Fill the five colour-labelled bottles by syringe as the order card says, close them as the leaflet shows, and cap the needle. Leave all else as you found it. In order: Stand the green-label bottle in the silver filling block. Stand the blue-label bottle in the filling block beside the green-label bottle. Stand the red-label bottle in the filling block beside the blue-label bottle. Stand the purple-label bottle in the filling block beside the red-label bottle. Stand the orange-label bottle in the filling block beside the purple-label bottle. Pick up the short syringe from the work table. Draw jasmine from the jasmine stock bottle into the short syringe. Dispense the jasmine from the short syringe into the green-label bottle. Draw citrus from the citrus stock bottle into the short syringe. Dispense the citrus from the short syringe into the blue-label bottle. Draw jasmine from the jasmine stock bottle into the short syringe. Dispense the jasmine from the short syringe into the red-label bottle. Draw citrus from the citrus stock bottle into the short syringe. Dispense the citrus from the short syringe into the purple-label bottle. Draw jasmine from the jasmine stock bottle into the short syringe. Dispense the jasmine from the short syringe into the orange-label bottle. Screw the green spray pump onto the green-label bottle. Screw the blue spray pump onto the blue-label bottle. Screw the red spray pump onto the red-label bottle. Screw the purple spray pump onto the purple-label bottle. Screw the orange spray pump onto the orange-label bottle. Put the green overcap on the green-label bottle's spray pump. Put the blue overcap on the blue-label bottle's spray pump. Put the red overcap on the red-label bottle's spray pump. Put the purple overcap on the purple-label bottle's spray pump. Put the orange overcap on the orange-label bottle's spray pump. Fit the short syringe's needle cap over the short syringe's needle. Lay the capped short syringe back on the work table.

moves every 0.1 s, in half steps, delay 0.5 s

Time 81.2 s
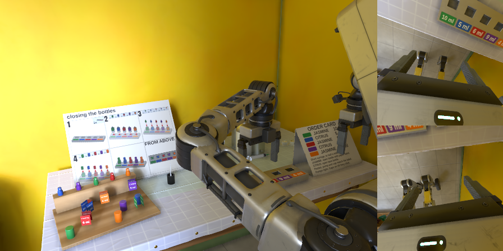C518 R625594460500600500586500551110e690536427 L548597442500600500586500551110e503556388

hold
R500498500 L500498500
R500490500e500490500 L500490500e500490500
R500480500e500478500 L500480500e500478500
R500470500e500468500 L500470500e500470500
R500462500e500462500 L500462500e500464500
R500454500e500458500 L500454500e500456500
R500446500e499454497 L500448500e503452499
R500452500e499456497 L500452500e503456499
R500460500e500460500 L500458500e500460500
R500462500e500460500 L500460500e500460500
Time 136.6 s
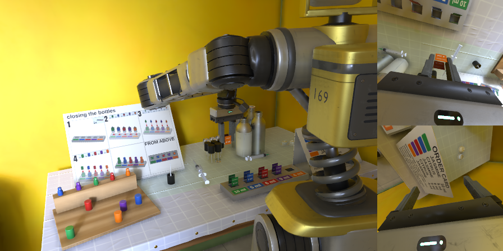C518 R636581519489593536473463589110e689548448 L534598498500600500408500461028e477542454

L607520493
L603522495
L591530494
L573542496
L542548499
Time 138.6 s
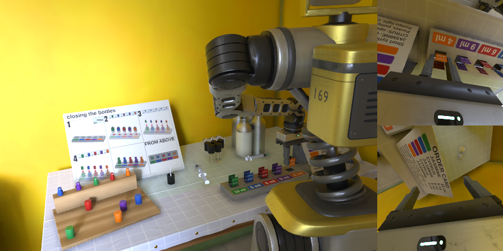C518 R636581519489593536473463589110e689548448 L591623497500600500408500460028e529554464

L500516500
hold
hold
L500496500
L500474500
L500448500500502500500
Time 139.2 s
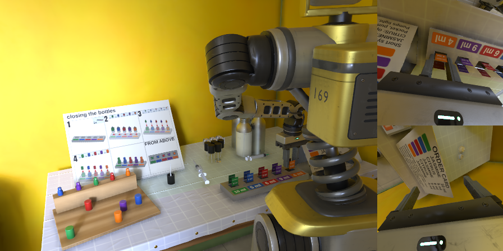C518 R636581519489593536473463589110e689548448 L591626497500600500408500460030e529555463

L494438501500510500500
L489440502500518500500
L482452505502532501500
L477466506502544501500
L472472505502548501500
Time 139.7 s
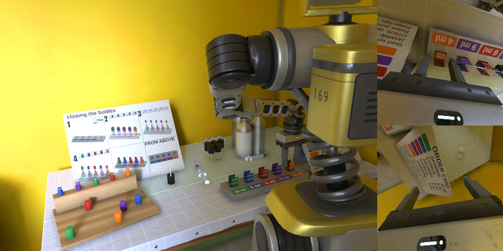C518 R636581519489593536473463589110e689548448 L591623497500600500408500460043e529554464

L474472506502550501497
L474472506500550500497
L471472507500548500500
L472472505503548499500
L474472506503550499500
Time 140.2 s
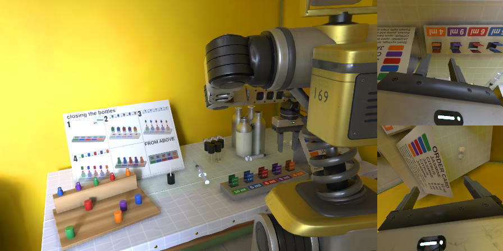C518 R636581519489593536473463589110e689548448 L587610498500600502401500487043e522548467

L474472506502550501500
L474472506502548501500
L472472505502548501500
L472472505502550501500
L472472505503550502500
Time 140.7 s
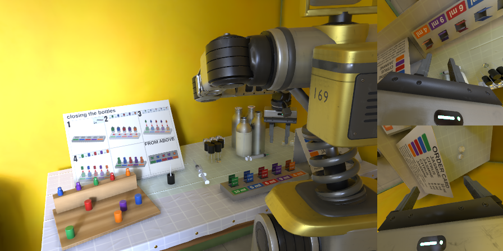C518 R636581519489593536473463589110e689548448 L579602500501600503406500533040e513542469

L474474506504548501500
L473472508502548501500
L474472506502550501497
L474472506503550502500
L472472505503548502500
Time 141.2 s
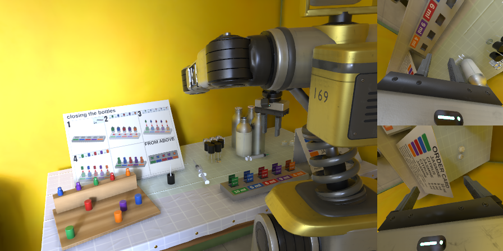C518 R636581519489593536473463589110e689548448 L572594501502600504431498573040e505536470

L471472507503548502500
L474472506503550502500
L474472506503550502500
L472472505503548502500
L472472505503548502500
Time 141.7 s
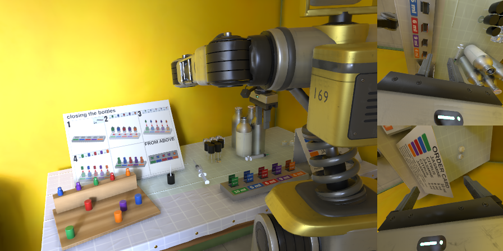C518 R636581519489593536473463589110e689548448 L564586503504600506471495596037e498530469

L473470508505548503500
L474472506505550503500
L474472506505550503497
L472472505505548503500
L474472506502548504500
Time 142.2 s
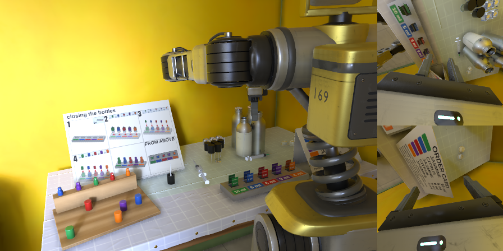C518 R636581519489593536473463589110e689548448 L557578505505600508517492598037e491525467

L474472506504548505500
L474472506505550503500
L472472505505550503500
L471472507504548505500
L472472505504548505500
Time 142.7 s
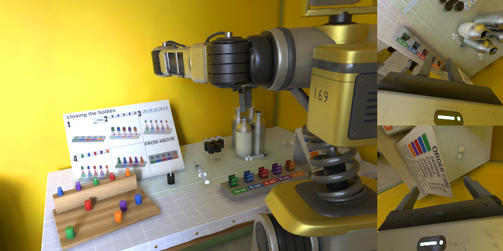C518 R636581519489593536473463589110e689548448 L549571506506599510560489579034e485520465

L474472506505550503500
L474472506507550505500
L474472506505548506500
L472472505505548506500
L473472508507548505500
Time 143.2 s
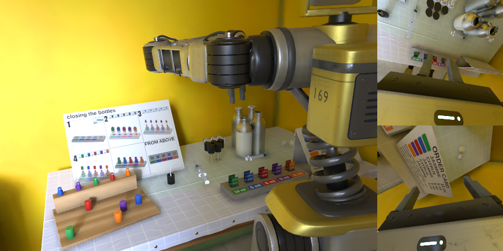C518 R636581519489593536473463589110e689548448 L542563508507599511589489544034e480516462

L471472507507548505500
L472472505504548505500
L474472506504550505500
L474472506505550506500
L475474505505546506500
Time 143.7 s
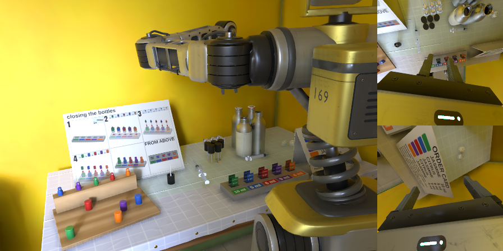C518 R636581519489593536473463589110e689548448 L535555510508599513600492498034e475513458

L478476504507540505500
L486486503503524502500
hold
hold
L502500501
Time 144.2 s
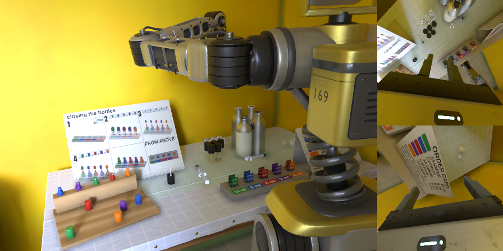C518 R636581519489593536473463589110e689548448 L527547511510599513588498453034e472511456

R496500499500500500491
R475506490
R450510481502498501484
R426516474
R409520467502498501485
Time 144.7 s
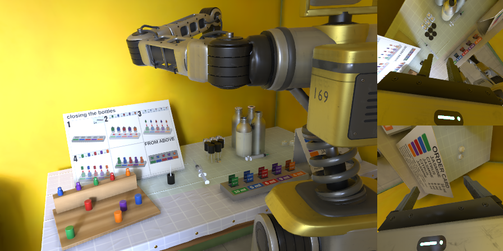C518 R636581519489593536473463589110e689548448 L525545512510599514581500441034e471510454

R402522467503498499500
R401524471503498499486
R402532484503498502500
R406542499503498502490
R413552518502498501500
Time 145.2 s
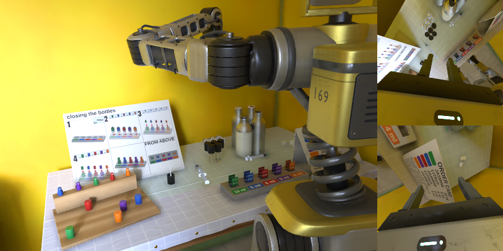C518 R623583515488592536472462588071e685552451 L525545512510599514581500441034e471510455

R419558534502498501491
R425560546504498501500
R430562549504498501491
R430562549503496502500
R433562549503496502496
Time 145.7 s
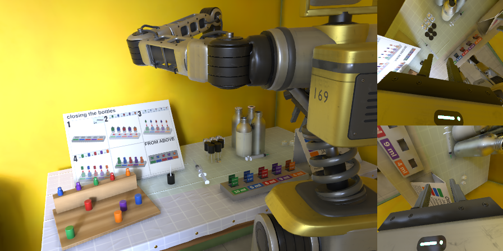C518 R597592511487591538471459587046e668563458 L525545512510599514581500441034e471510455

R446562548
R460562541
R477556533
R489546524
R498526513
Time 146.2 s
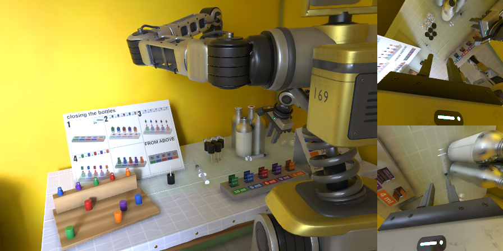C518 R576609523485590540469457585024e648568464 L525545512510599514581500441034e471510455

hold
hold
R502502501
hold
R500500500
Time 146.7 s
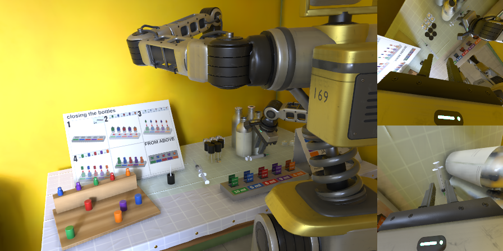C518 R568624532485590541469457584024e634569466 L525545512510599514581500441034e471510455

R500502500
R498516506498498499500
R497532512495498497500
R495532514494498498500
R495526511
R497522508497500498500
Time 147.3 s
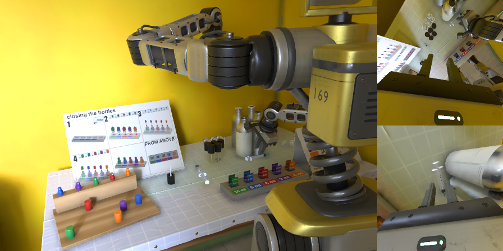C518 R568624532485590541469456584024e634569466 L525545512510599514581500441034e471510454

R500518500492500497500
R501512491486500495500
R506508485481500492500
R510510478475500490500
R511512476474500489496
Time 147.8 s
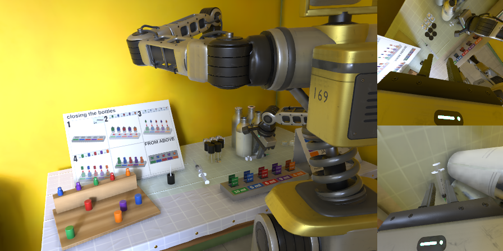C518 R567631534485591538467460585024e629568466 L525545512510599514581500441034e471510454

R510512478475500490500
R507504483478500493500
R504502491486500495500
hold
hold
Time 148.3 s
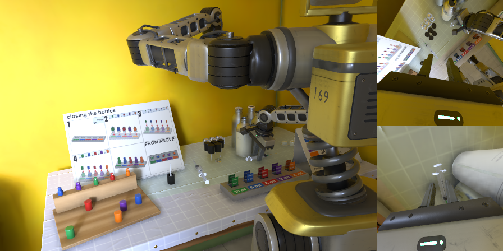C518 R568633533490596525465473590024e623565469 L525545512510599514581500441034e471510454

R500500500501500498479
hold
R500500500500500500500
hold
hold
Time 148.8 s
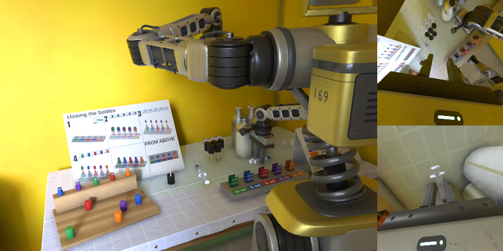C518 R570635529496599510464490593020e617561470 L525545512510599514581500441034e471510454

hold
R500476500
R500450500
R500434500500502500500
R500430500502504501500
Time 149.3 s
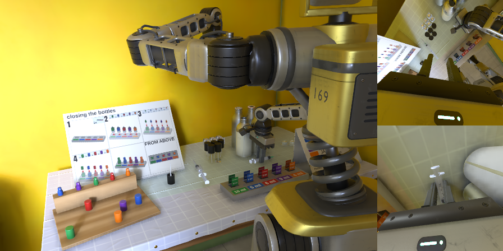C518 R570635529496599510464490593015e617561470 L525545512510599514581500441034e471510454

R499430502510514507500
R498434506518524510500
R498442506523530513500
R497450508524534514500
R499454509526536515500
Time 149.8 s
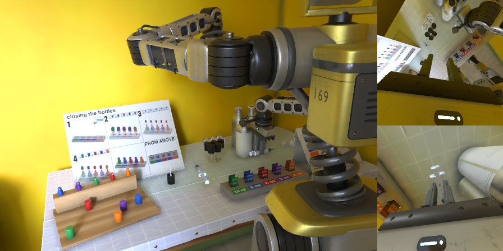C518 R570624529496599510465489593015e621561472 L525545512510599514581500441034e471510454

R499454509526536515500
R499452509526536515500
R497452508526536518500
R498452511526534518500
R497452512525534520500
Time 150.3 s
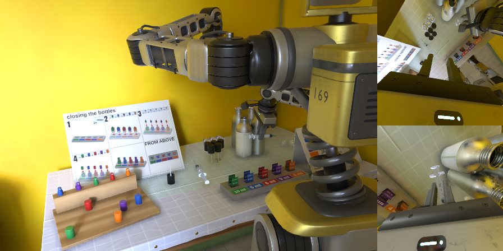C518 R569607530491595531492469595015e631563470 L525545512510599514581500441034e471510454

R494452513526532522500
R492454512526530525500
R491452513528528526500
R490452515527526528500
R490452518526526530500
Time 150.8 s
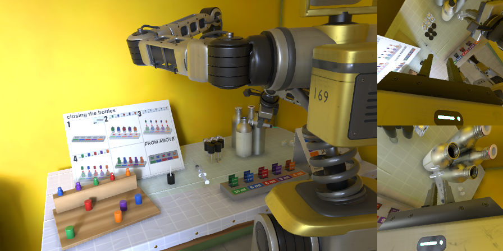C518 R569594533491582556529448581015e634567467 L525545512510599514581500441034e471510454

R490452518526524532500
R489452517526522532500
R490450515526520532500
R490452515527518535500
R490452515527516535500 L502500504
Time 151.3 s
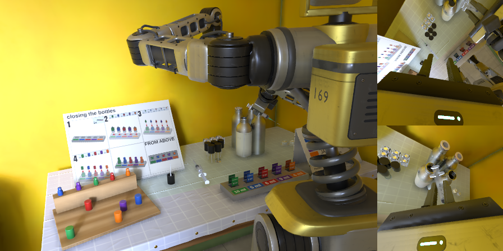C518 R567581537491563577562443554015e632571463 L525545512510599514581500441034e471510454

R490452515527514535500e487506491 L520500521503492499500
R488454514527514535500e486504493 L538500543507482497500
R488462518527512538500 L559500562509472497500
R483472522527510538500 L572500576512466496500
R479490527526508537500 L577500582512464496500
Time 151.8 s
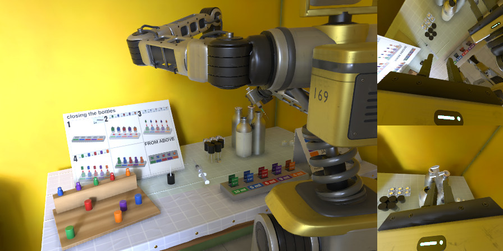C518 R564567541491539592586458527015e628574460 L525545512510599514581500441034e471510454

R476506527525506534500 L576500584512464496497
R483524518517502524500 L574500582513464495500
R491532506 L569502576513468495500
R497520501502500504500 L550514558509476497500
R499506502 L531526540506486499500
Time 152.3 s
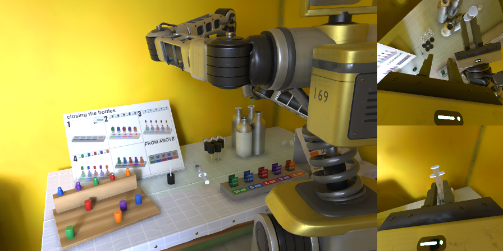C518 R560557546493512599599486509015e622576457 L539545527508597523592501461034e482509463

L512536528
R500500500 L504536519503498499500
L500524510
hold
hold
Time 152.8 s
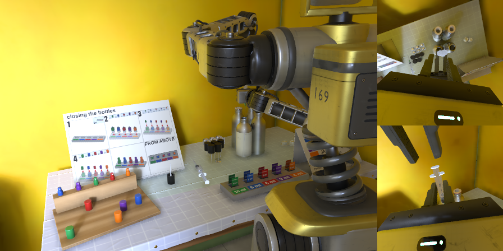C518 R557562550494500600600500506015e618576455 L556547546504594533599500487031e507507473

hold
R502520501 L501518498498500499493
R500540500 L501538498498500499492
R500556500 L500554500
R500562500 L500562500
R500566500 L500566500
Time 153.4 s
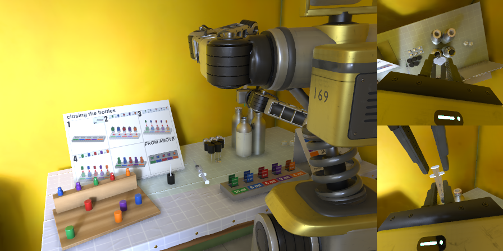C518 R557562550494501600600500506015e618576455 L557553549503594534599500489031e511511474

R498566499e501502498 L500566500
R500558500 L500558500
R502544501 L500544500
R498524499 L501524498
hold
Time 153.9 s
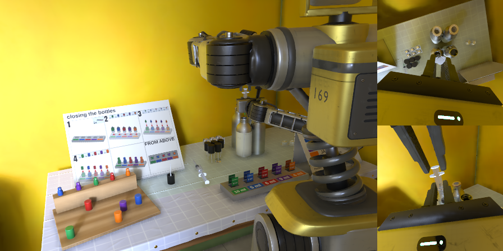C518 R557573550494501600600500506015e618578453 L557564549504594534599500489023e511516474

hold
L500500500500500500485
hold
hold
hold
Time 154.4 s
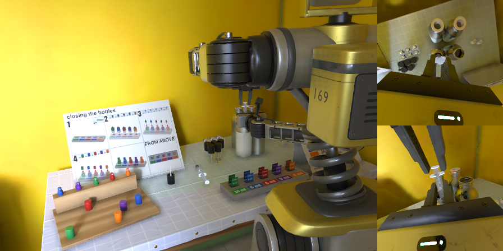C518 R557587550494501600600500506015e618578452 L557577549504594534599500489023e511523473

L500498500500500500493
R500504500 L500496500
R500508500 L500492500
R500512500 L500490500
R503512499 L500486500
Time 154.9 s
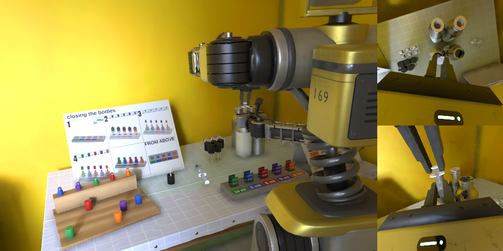C518 R557587550494501600600500506015e618578452 L557577549504594534599500489015e511523473

R503512499 L502484501
R503514499
L502486501
L502486501
L500486500
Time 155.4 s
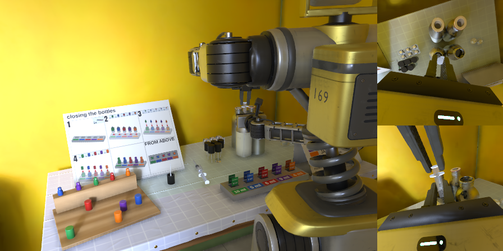C518 R556587550494499600600500506015e617578452 L557577549504594533599500489015e511522473

L500486500
L500486500
hold
L502488501
L502488501
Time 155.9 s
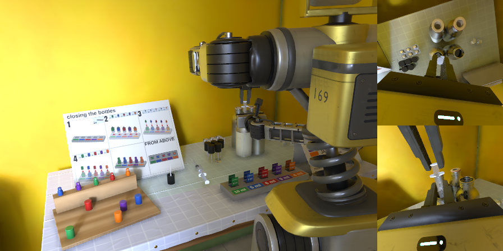C518 R557587550494499600600500506015e617578452 L557576549503594533599500489015e511522474

L501480498
L501480498
L501484498
L500486500
L500486500
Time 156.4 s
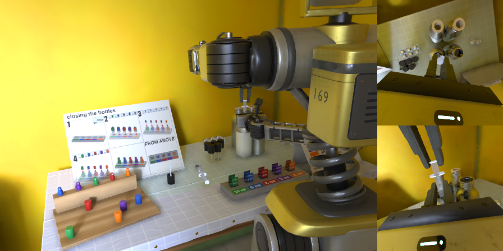C518 R557587550494499600600500506015e617578452 L557574549504594533599500489015e511521474

hold
L500488500
L500486500
hold
L501488498
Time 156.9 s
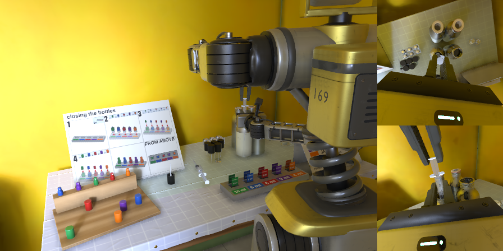C518 R556586550494498600600500506015e617578452 L557572549504594533599500489015e510520474

L501488498
L500488500
L502488501
L502488501
L500488500
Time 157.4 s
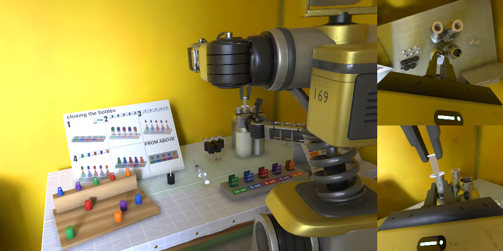C518 R556586550494499600600500506015e617578452 L557571549504594533599500489015e510520474

L500488500
L500488500
L500488500
L501488498
L501488498
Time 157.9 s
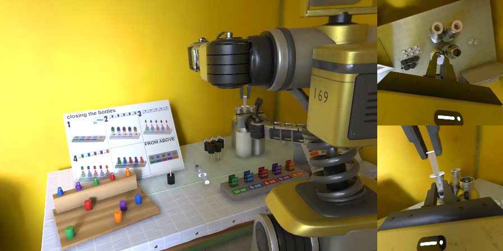C518 R557586550494499600600500506015e617578452 L557570549504594533599500489015e511519474

L500488500
L500488500
L500488500
L500488500
L500488500
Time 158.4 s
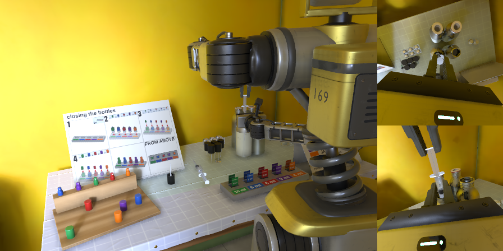C518 R557586550494499600600500506015e617578452 L557569549504594533599500489015e510518474

hold
L500488500503500499500
L501488498
L500488500
L500490500
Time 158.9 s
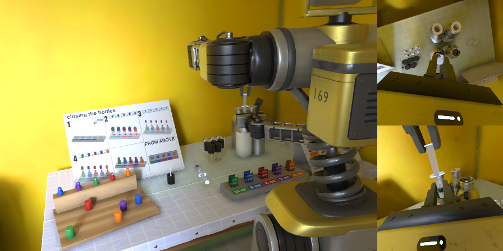C518 R557586550494499600600500506015e617578452 L557568549504594533599500489015e510518474

L500488500
hold
L500488500
hold
L500490500
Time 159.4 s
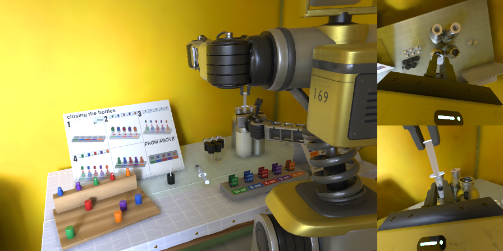C518 R557586550494499600600500506015e617578452 L557566549504594534599500489015e510517474

hold
hold
hold
hold
R503512499 L500486500
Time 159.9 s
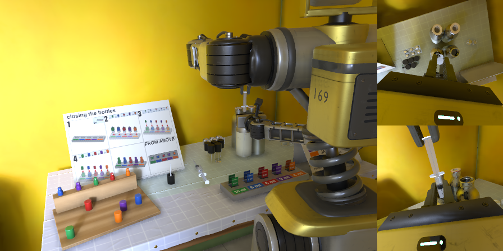C518 R556587550494499600600500506015e617578452 L557565549504594534599500489015e510517474

R503510499 L500480500
L501480498
L501484498
R504516498
R504512498 L500492500
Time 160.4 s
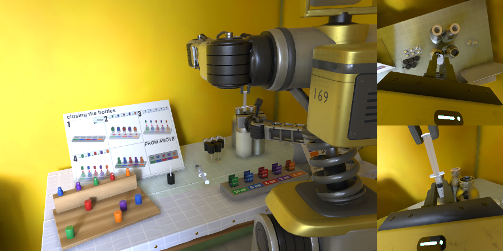C518 R557587550494499600600500506015e617578452 L557565549504594534599500489015e510517474

R504510498 L500496500
R503508499 L500506500500500500510
R501508498
hold
hold
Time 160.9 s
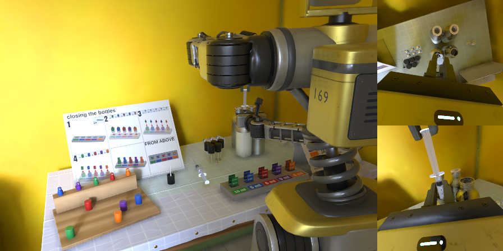C518 R556586550494499600600500506015e617578452 L557563549504594534599500489015e510515474

R500494500 L498500499
R500472500 L500478500
R502448501 L500450500
R500428500 L501428498
R500418500 L500418500
